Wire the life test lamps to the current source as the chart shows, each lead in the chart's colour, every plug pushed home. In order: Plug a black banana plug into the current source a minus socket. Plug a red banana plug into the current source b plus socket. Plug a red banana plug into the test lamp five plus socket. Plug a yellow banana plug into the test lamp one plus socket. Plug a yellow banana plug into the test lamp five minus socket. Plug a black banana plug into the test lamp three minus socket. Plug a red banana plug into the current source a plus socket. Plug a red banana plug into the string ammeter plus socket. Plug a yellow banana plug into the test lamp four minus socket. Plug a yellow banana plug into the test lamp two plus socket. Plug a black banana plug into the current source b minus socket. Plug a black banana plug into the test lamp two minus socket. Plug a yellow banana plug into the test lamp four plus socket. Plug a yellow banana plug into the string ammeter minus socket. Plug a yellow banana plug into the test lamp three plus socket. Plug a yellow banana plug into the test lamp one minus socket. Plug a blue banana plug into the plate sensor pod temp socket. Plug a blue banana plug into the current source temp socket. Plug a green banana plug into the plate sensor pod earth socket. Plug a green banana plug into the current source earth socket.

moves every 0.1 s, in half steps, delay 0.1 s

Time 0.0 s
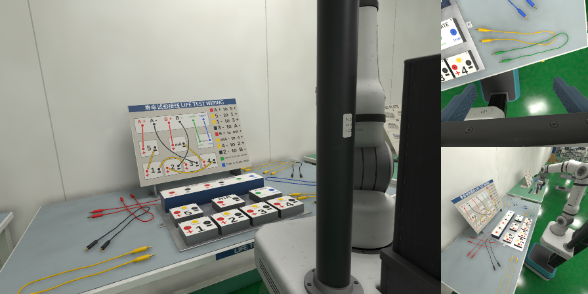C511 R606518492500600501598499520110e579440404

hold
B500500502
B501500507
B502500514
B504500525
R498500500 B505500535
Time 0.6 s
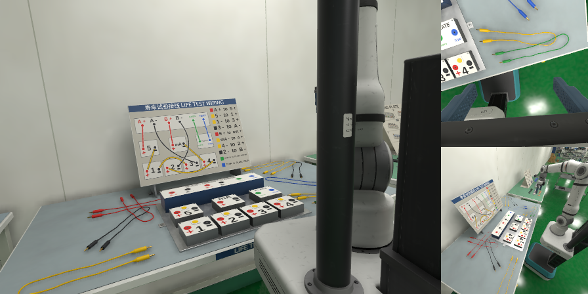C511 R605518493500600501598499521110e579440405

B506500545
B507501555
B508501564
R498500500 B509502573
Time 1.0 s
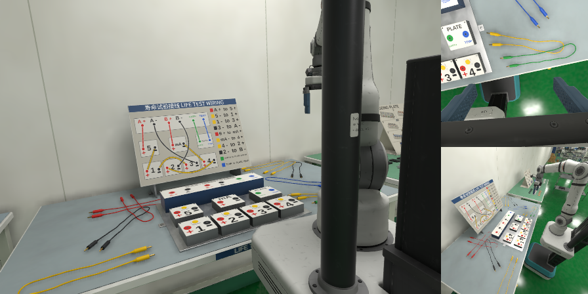C511 R592518498500600501595500531110e575440408

B510502581
B510503588
B512504595
R498500500 B513505600
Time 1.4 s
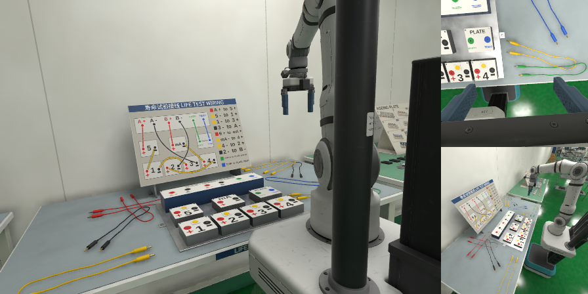C511 R569518502500600501589499546110e568440411

B513505605
R500500500 B513506608
B514508610
R494500501500498500500 B514508611
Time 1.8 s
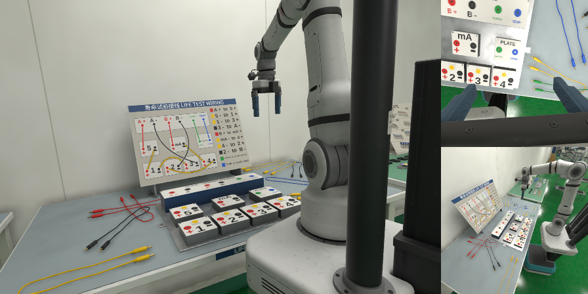C511 R542518503500600501577500563110e561440413

R498500500 B513508615
B514511614
B516515608
B513511606
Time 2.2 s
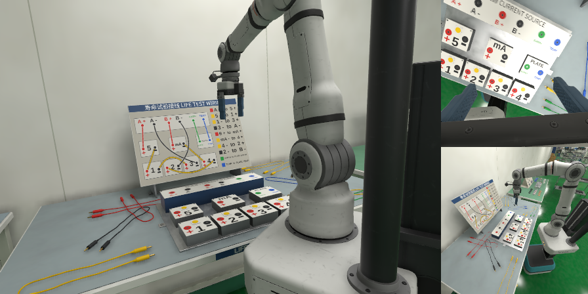C511 R506518495500600501557500582110e549440414

B514513608
B519519592
R481504492 B518517587
B514512581
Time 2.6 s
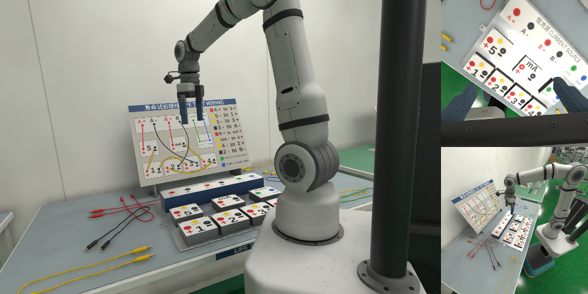C511 R468518473500600501528499596110e535440410

R519496512 B516518573
B514519571
B511517572
B511520570
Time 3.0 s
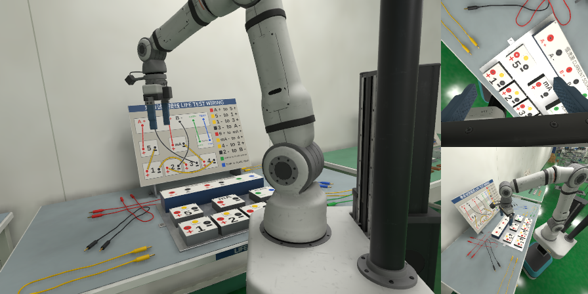C511 R450518457500600501509499600110e528440407

B512523559
B508520554
B507521552
B507524541
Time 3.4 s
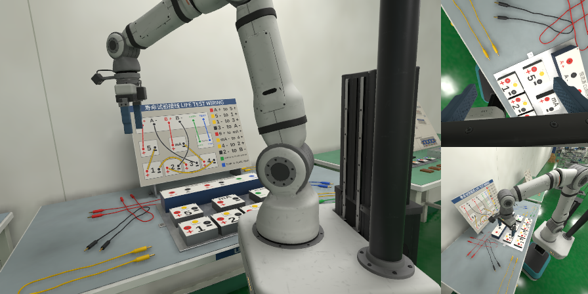C511 R436518440499600500492500600110e520440403

R495502491 B505524536
R500500504500502500500 B501523532
R507498509 B500524526
B499525522
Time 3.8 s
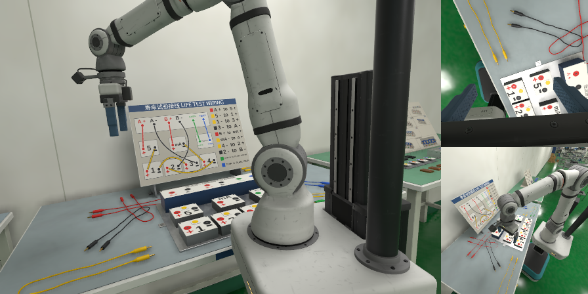C511 R430518430499600500484500599110e516440399

B499525518
B495525514
B486526519
B474525537
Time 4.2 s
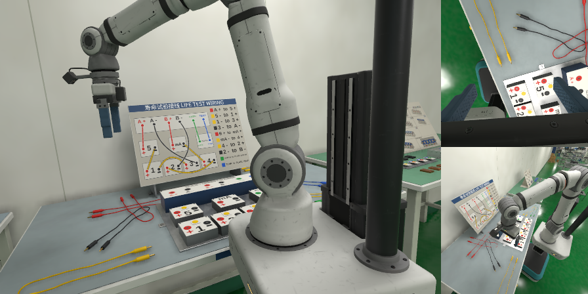C511 R428518425500600500481499598110e516440398

B463523564
R504498500 B457522585
R500500496 B457521596
B463521594
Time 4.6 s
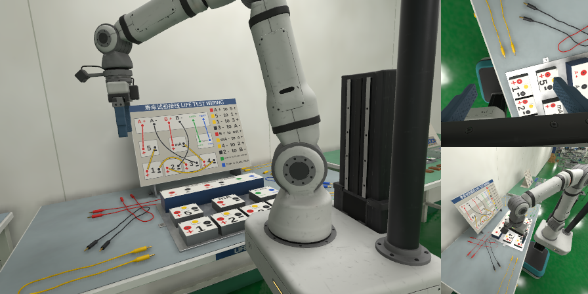C511 R440518418499600500473500596110e530440399

B475521581
hold
hold
R498500504
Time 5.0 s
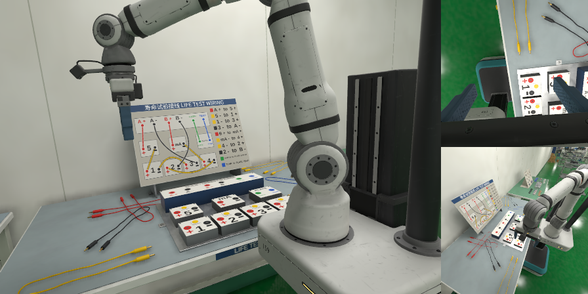C511 R444518403499600501461499592110e535440395

hold
hold
R500500500
hold
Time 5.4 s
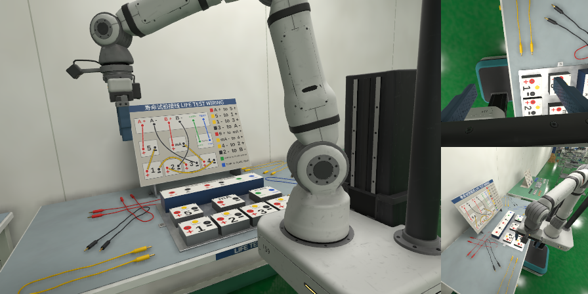C511 R444518403499600500460499592110e535440395

hold
hold
hold
R495488509503518492460 B500500500
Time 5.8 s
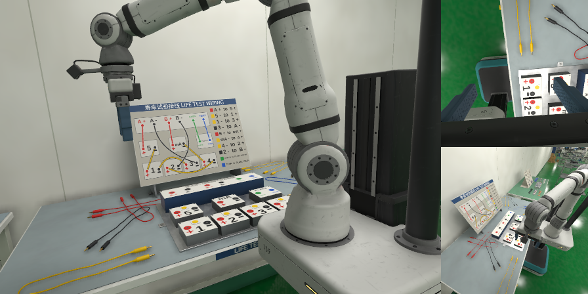C511 R444518403499600500460499592110e536440396

R490476515504536483460
R482478520506546479460
R479488527503550477460
R479494529503552475460
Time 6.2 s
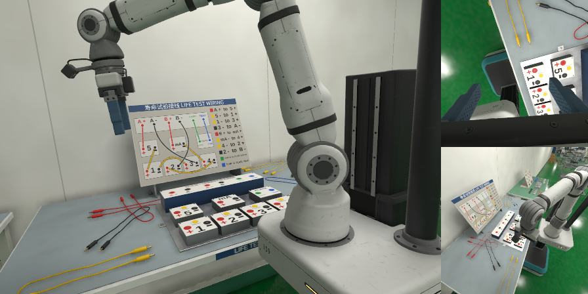C511 R442514406510599502483500599093e529441396

R475496529501552474460
R473498527497552474460
R473498527495552476460
R471502528493552477461
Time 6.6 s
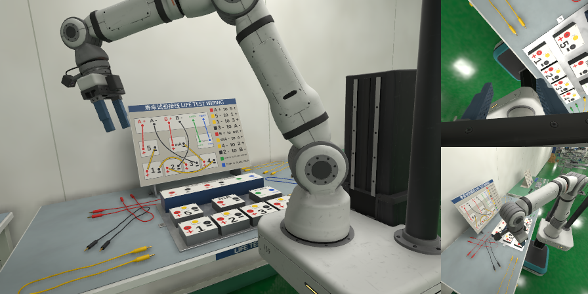C511 R437514412527596494521500598057e514446400

R469504526491550477500
R467506526490550479500
R467508526488552479500
R469510526486552482500
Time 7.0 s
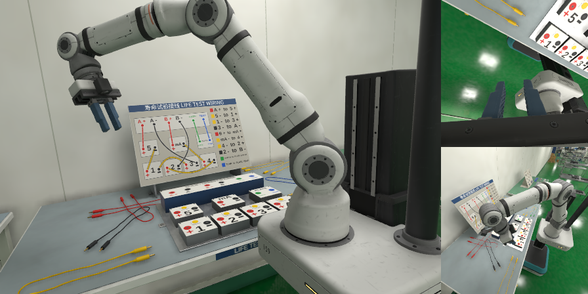C511 R430514417537590476554500584023e501455407

R467516526484552482500
R465520524482550484500
R463526524480552484500
R462534523481552488500
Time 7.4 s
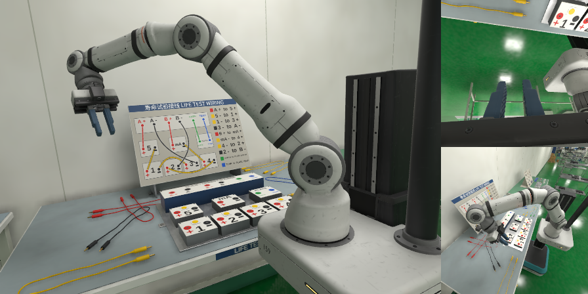C511 R423518422535581453580500560023e491464417

R462544523479552490500
R462560523477552493500
R462578523477550493500
R466598520479546494500
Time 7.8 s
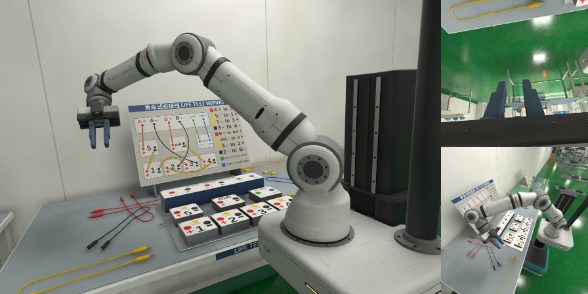C511 R415528427519570431596500527023e487471426

R472612515482542498500
R479622512486534500500
R485624510488526501500
R489626505492518501500
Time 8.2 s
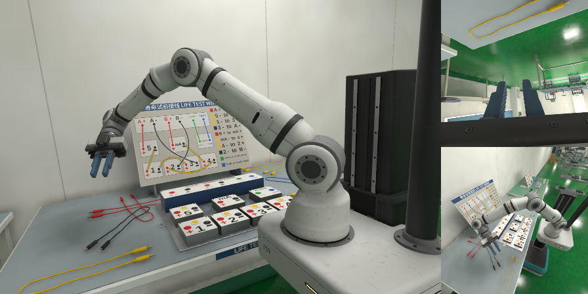C511 R410554430499560420600500498023e484480435

R492626503496512500500
R496620500498508500500
R498610502498506500500
R500592502
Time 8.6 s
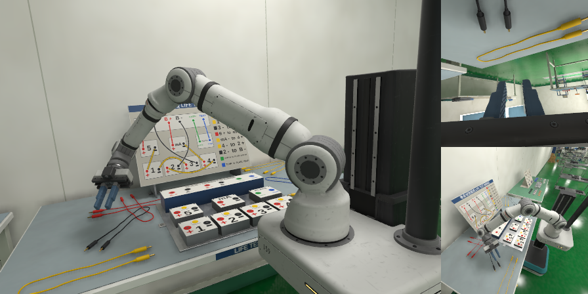C511 R409579431493557418600499491023e478492440

R500574500
R500542500
R500516500
hold
